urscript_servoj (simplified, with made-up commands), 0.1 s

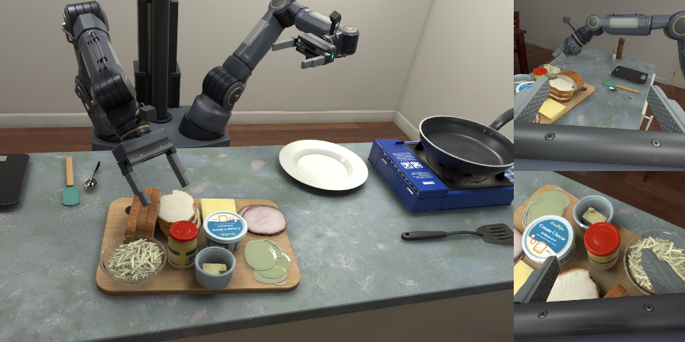R joints -22 42 -16 62 17 40 142, 709 -57 163, 61 41 -68, 57 -82 2, 92. L joints -51 -27 -67 94 42 84 93, 352 310 325, 40 -91 -7, -91 -40 4, 110. Torso joints 445. Camera 1464 -140 744, -78 28 -56, 26 96 13
right: servoj([-0.3852, 0.7279, -0.2840, 1.0740, 0.3044, 0.6907, 2.4745])
right: rq_move(42)
left: servoj([-0.8913, -0.4707, -1.1731, 1.6398, 0.7309, 1.4709, 1.6268])
left: rq_move(0)
set_torso([0.445])

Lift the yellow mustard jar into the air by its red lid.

right: servoj([-0.3795, 0.8332, -0.3015, 0.9196, 0.3033, 0.7675, 2.5252])
right: rq_move(49)
left: servoj([-0.8906, -0.4717, -1.1721, 1.6403, 0.7309, 1.4720, 1.6271])
